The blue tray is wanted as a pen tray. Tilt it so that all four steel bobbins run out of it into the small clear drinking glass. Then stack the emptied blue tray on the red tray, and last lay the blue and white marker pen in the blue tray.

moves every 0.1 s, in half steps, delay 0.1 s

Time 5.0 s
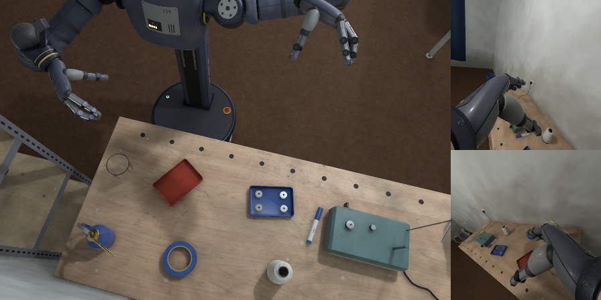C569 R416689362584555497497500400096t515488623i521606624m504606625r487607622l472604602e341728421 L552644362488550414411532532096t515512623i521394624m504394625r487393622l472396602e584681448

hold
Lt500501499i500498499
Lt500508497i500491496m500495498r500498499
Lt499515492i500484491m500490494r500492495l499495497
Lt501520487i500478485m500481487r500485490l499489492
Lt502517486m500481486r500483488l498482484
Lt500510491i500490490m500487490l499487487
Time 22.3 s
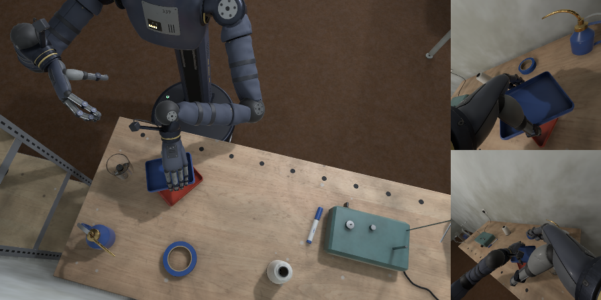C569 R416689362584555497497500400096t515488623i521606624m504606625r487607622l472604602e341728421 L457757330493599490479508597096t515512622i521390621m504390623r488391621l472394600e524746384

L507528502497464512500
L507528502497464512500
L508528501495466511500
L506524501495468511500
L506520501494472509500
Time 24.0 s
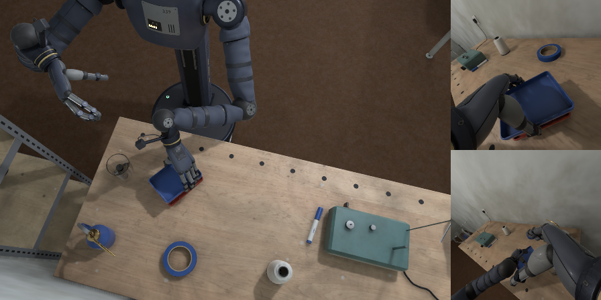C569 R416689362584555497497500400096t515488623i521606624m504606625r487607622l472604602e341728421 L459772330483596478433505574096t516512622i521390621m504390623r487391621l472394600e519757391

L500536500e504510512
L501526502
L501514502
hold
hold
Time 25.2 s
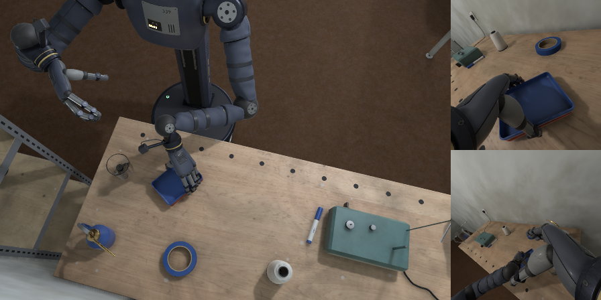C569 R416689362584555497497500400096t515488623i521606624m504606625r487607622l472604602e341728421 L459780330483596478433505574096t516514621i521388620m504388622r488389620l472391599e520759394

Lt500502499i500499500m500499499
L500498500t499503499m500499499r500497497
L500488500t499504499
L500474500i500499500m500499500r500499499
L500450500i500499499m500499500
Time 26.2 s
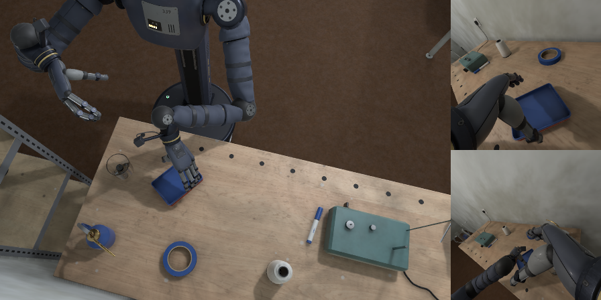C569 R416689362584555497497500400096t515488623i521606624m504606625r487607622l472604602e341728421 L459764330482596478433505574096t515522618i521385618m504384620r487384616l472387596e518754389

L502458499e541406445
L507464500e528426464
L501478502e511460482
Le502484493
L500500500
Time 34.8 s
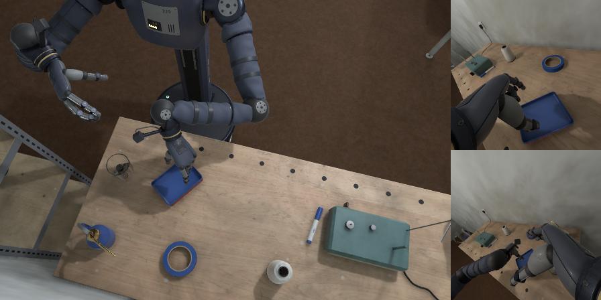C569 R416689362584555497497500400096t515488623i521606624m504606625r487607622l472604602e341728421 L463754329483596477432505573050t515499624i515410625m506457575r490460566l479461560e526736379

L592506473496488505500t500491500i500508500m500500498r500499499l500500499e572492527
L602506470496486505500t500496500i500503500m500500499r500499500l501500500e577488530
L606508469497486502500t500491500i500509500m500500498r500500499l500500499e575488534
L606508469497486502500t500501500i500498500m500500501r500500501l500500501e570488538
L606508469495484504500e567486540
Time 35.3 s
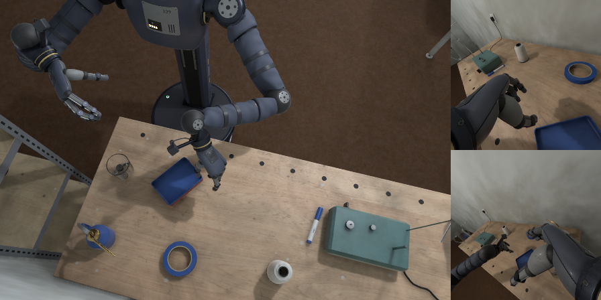C569 R416689362584555497497500400096t515488623i521606624m504606625r487607622l472604602e341728421 L492756320482594472422504563036t515489624i515419625m506457573r490460565l479461559e548734389

L608510468495484504500t500503500e558484539
L606512469496486505500e553484538
L605514468498486504500e549482536
L605514468497486502500
L605516468495486504500
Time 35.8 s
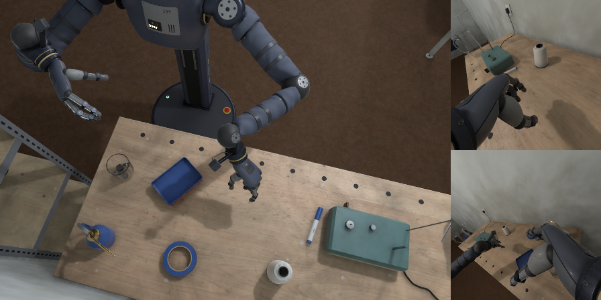C569 R416689362584555497497500400096t515488623i521606624m504606625r487607622l472604602e341728421 L519759312483593467415503553041t515492624i515415625m506457574r490460566l478461560e560730397

L605518470495486504500
L605520470495484504500
L604524469495486504500
L604526469497488502500e514488512
L602530470497488502500
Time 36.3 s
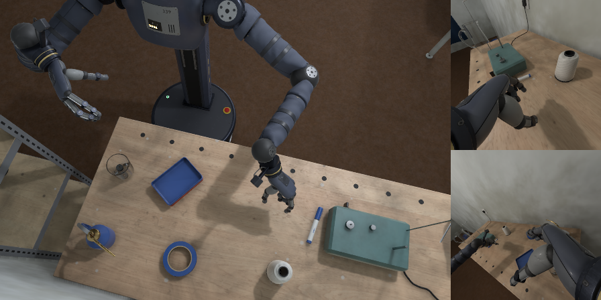C569 R416689362584555497497500400096t515488623i521606624m504606625r487607622l472604602e341728421 L547765303484591462409501541041t515492624i515415625m506457574r490460566l478461560e567727404

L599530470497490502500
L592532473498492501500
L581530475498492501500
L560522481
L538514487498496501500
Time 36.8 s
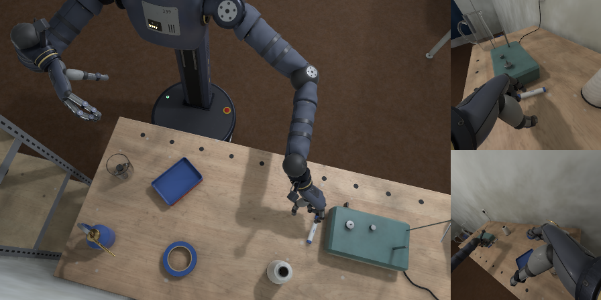C569 R416689362584555497497500400096t515488623i521606624m504606625r487607622l472604602e341728421 L573773296485590459406500533041t515492624i515415625m506457574r490460566l478461560e567727404

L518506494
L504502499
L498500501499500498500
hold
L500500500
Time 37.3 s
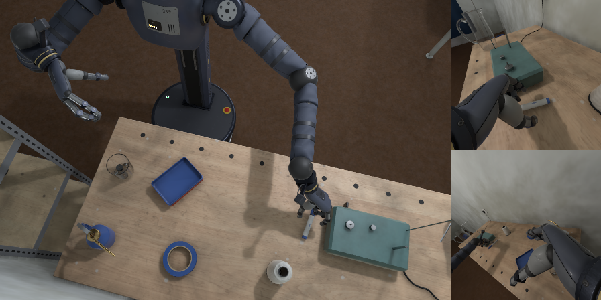C569 R416689362584555497497500400096t515488623i521606624m504606625r487607622l472604602e341728421 L576774294486590458405500532041t515492624i515415625m506457574r490460566l478461560e567728403

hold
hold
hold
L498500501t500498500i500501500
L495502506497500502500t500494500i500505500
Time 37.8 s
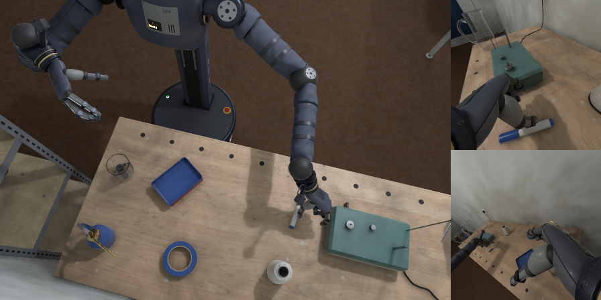C569 R416689362584555497497500400096t515488623i521606624m504606625r487607622l472604602e341728421 L576774294486590458405500532041t515492624i515415625m506457574r490460566l478461560e567728404

L488504514492502503500
L476508525486504505500i500505500
L469514535480506507500t500497500i500504500
L466522538480506507500t500499500l500500499
L469530535483506507500t501493499i501508499m500500498r500500498l501500498e524488537
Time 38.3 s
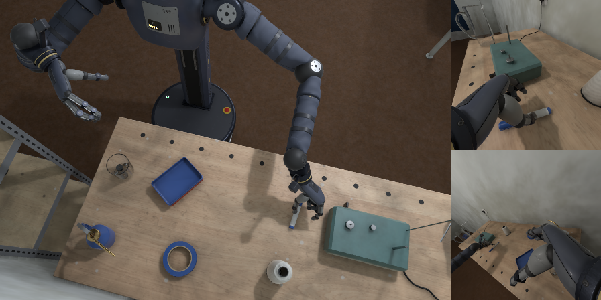C569 R416689362584555497497500400096t515488623i521606624m504606625r487607622l472604602e341728421 L570777300481584448406500535031t515485624i515422625m506457574r490460566l478461560e572727411

L479536523488504507500t500499500i500502500m501500500r500500499l501500500e513496521
L490536510t500493499i500507499m500500499r500500499l501500499e502506509
L495528504t499502501i499497501m500500501r500500501l500500501
L498518501
L500510500
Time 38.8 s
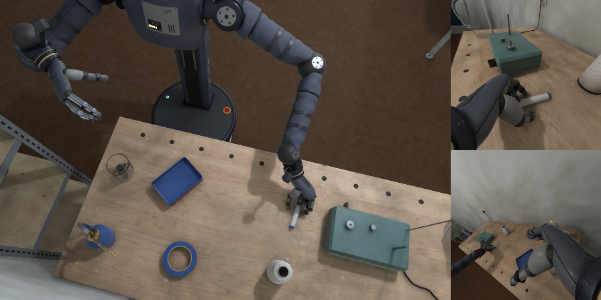C569 R416689362584555497497500400096t515488623i521606624m504606625r487607622l472604602e341728421 L566785304477579443407500537025t515482624i515426625m506457574r490460566l479461559e575727416

Lt500501500
hold
L499508498498500501500
hold
hold
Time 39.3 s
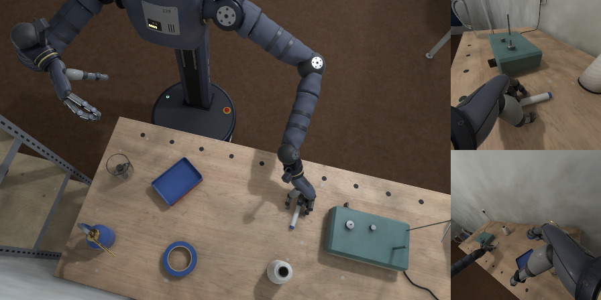C569 R416689362584555497497500400096t515488623i521606624m504606625r487607622l472604602e341728421 L566785304477579443407500537029t515484625i515423626m506457574r490460566l479461559e574727416

hold
L500506497503500500500t500499500i500502500
L500506497506500498500t501494499i501507499m500500499
L500504497509500496500t501489498i501511498m500500497r500500497l500500498
L499504498512500496500t501485498i502515497m500500497
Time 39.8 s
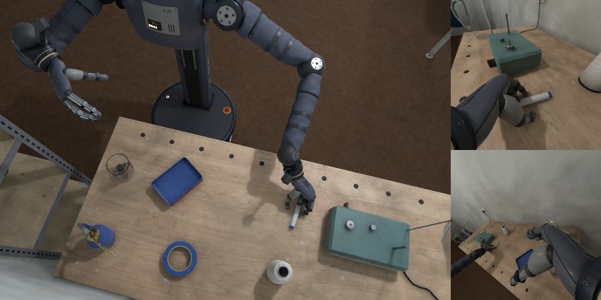C569 R416689362584555497497500400096t515488623i521606624m504606625r487607622l472604602e341728421 L566785304478581446407500538025t516481624i515427625m506457573r490460566l479461559e574728415

L499502498t499501501i500496501m500500501r500500501l500500501
Lt498507501i499492501r500500502l500500502
Lt497510501
Lt498499501i499503501
Lt499489500i500510500
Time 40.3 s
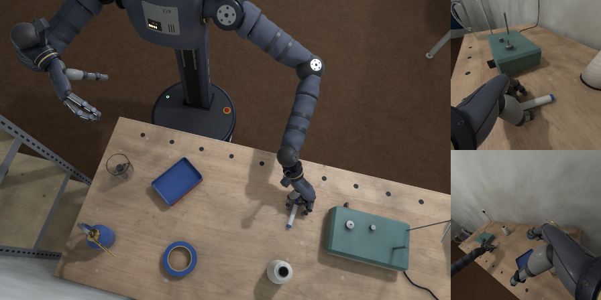C569 R416689362584555497497500400096t515488623i521606624m504606625r487607622l472604602e341728421 L566785304479584449407500538022t516479624i515427625m506457574r490460566l479461560e573728414

Lt499487500i500511500
Lt499489500i500511500
Lt499495498i500506498l500500499
Lt500489496i502512496m500500497r500500497l500500497
L500504500t501486495i503515495l501500497
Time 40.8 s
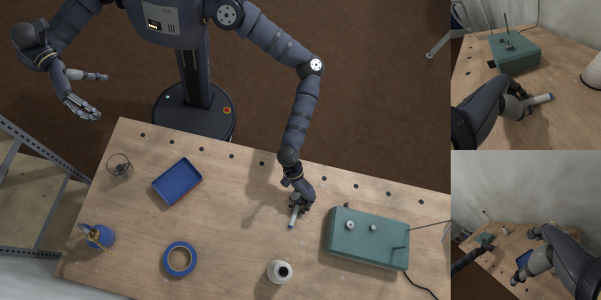C569 R416689362584555497497500400096t515488623i521606624m504606625r487607622l472604602e341728421 L566785304479584449407500538005t516468624i515439625m506457574r490460566l478461559e573728414

L500494500i502512496m500500497r500500497
L500482500t500486496m500500497r500500497l501499498
L502466499t500491498i501508498m500500497l501499498
L500456500t500495499i500504499m500500497r500500497l500500498
L500460500m500500497r500500497l500500498
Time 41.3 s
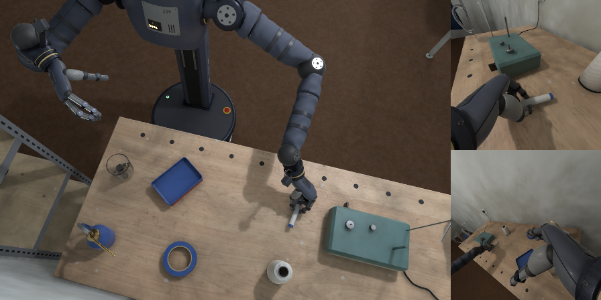C569 R416689362584555497497500400096t515488623i521606624m504606625r487607622l472604602e341728421 L566780304479584449407500537004t516467624i516440625m506456569r490460561l479460555e574726414

L498474501m500500497r500499498
L500488500m500499498
Ll500499499
Lr499499499
L500498500
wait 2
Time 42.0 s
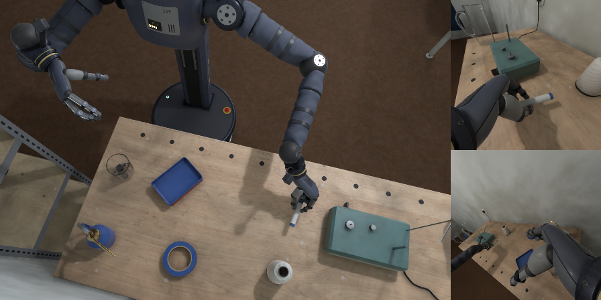C569 R416689362584555497497500400096t515488623i521606624m504606625r487607622l472604602e341728421 L566776304479584449407500538005t516468624i515440625m506455565r490458558l478459553e575724415

L490498503500502500500
L475496506500504500500
L451490511500508500500
L430486516500512500500
L411484521500518500500
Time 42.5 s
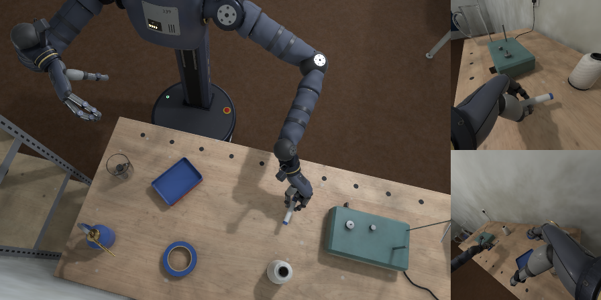C569 R416689362584555497497500400096t515488623i521606624m504606625r487607622l472604602e341728421 L558774305477584450409500542005t516467624i515440625m506455565r490458558l478459553e575724415

L399482524500520500500e498502497
L395482525500520500500e494506492
L395484525500520500500e489510485
L395486525500520500500t501494498r500499500
L393488524500520500500
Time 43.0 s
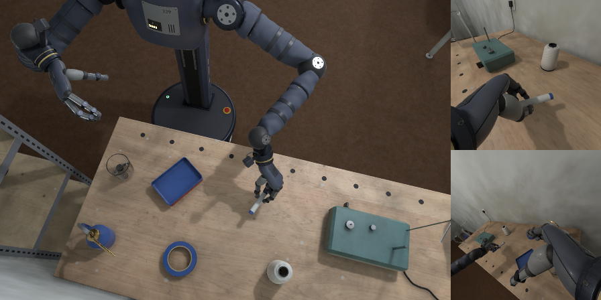C569 R416689362584555497497500400096t515488623i521606624m504606625r487607622l472604602e341728421 L531770312469584455418500557005t516467624i515440625m506455565r490458558l478459553e574725413

L393490524500520500500
L393492524501520502500t501495499
L395496525501520502500e466528470
L393498524500520500500
L393500524500522500500
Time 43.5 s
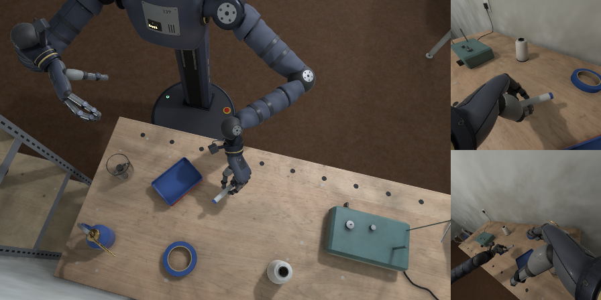C569 R416689362584555497497500400096t515488623i521606624m504606625r487607622l472604602e341728421 L501768319461584462430500571005t516467624i515439625m506455565r490458558l478459553e566733407

L392502525500522500500
L395504525500520500500e446532467
L395504525500520500500e445528469
L401510523500518500500e444528471
L411516521501516502500e446528477
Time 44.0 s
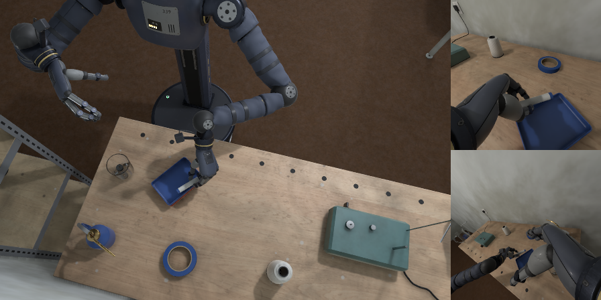C569 R416689362584555497497500400096t515488623i521606624m504606625r487607622l472604602e341728421 L472768326455584470445500584005t516467624i515439625m506455565r490458558l478459553e553742398

L432526515501514502500e459524488
L455534510498510501500e473520497
L479538505e486516505
L492534503
L500524500
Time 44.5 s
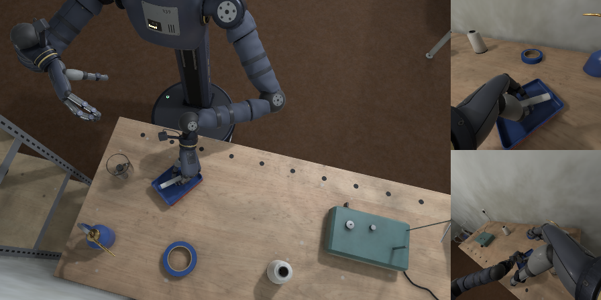C569 R416689362584555497497500400096t515488623i521606624m504606625r487607622l472604602e341728421 L458777329452584474453500588005t516467624i515439625m506455565r490458558l478459553e543749395

L501514502
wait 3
L500502500
Lt500497499i500503499
L500502500502500499500t499500500i500499500
Lt500502500i500498500
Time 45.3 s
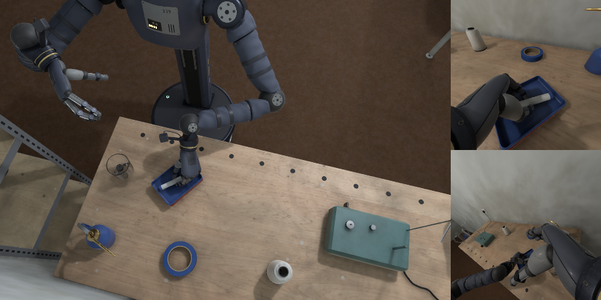C569 R416689362584555497497500400096t515488623i521606624m504606625r487607622l472604602e341728421 L458779329452583474452500588005t516468624i515440625m506455565r490458558l478459553e543750396

Lt500503500i500497500
Lt500504500i499496500
Lt499508500i499491500m500500502r500500502l500500502
Lt499509500i499490500m500499503r500500503
Lt498508500i499490500m500501506r500502506l501502503
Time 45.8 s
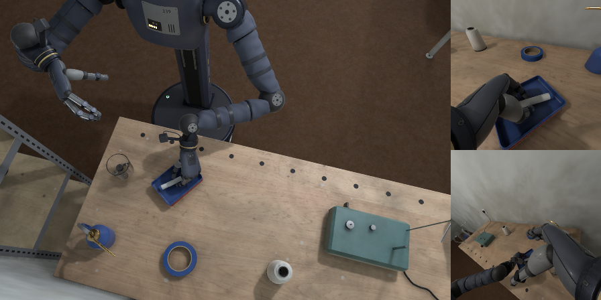C569 R416689362584555497497500400096t515488623i521606624m504606625r487607622l472604602e341728421 L458779329452584474453500588011t516472624i515436625m506455566r490458558l478459553e543750396

Lt498506500m500501505l501502503
Lm500501504l501501504
L500496500t498507500i500494500m500500502r500500502l500500503
L500486500i500494501m500500502r500500502
L501468502t499513500i500489500l500500501
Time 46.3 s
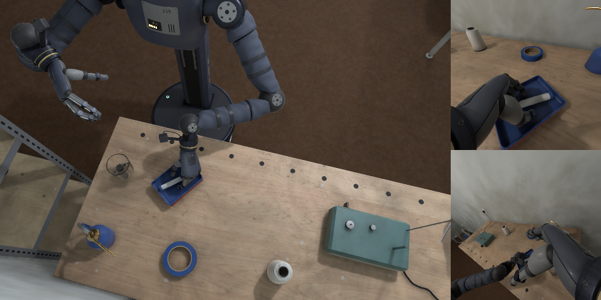C569 R416689362584555497497500400096t515488623i521606624m504606625r487607622l472604602e341728421 L458779329452584474453500588024t515480624i515426625m506456573r490460565l479461558e543750396

L503446508t500515500i500486500
L507430520t501517500i500483500
L511420532e515470487
L514418537e517468485
L516424538e515472489
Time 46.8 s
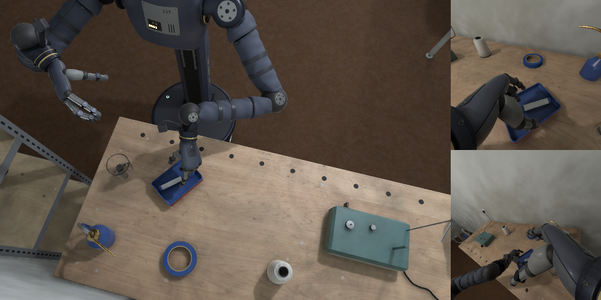C569 R416689362584555497497500400096t515488623i521606624m504606625r487607622l472604602e341728421 L460764333452584474452500588055t515501624i515405625m506456574r490460566l478461559e545745394

L513438535e508478491
L508456524
L504476512
hold
hold
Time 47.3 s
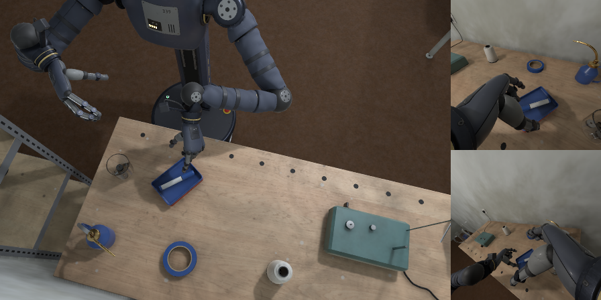C569 R416689362584555497497500400096t515488623i521606624m504606625r487607622l472604602e341728421 L463749340452584474452500588058t515503624i515404625m506456574r490460566l478461559e547740392

hold
hold
L500500503
hold
L500500500
hold
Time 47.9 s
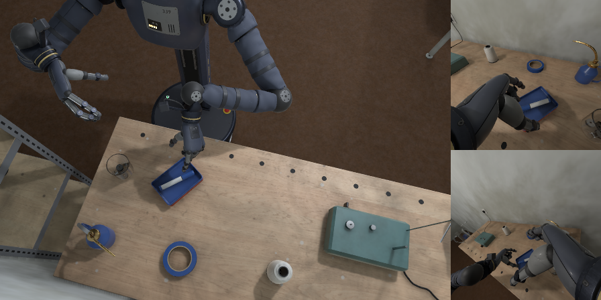C569 R416689362584555497497500400096t515488623i521606624m504606625r487607622l472604602e341728421 L463749341452584474452500588058t515503624i515404625m506456574r490460566l478461559e547740392

hold
hold
hold
hold
hold
